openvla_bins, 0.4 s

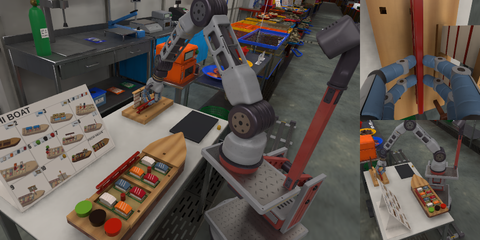R -171 -108 1334, -35 71 61, -80 -56 20, 7, tips 18 -12 146, 18 11 145, -18 11 145, -18 -12 146. Base. Camera 1507, 10 -85 -52

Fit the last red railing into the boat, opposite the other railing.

135 112 82 126 129 126 0 128 128 128 128 128 128 128 128 128 128 128 128 128 128 128
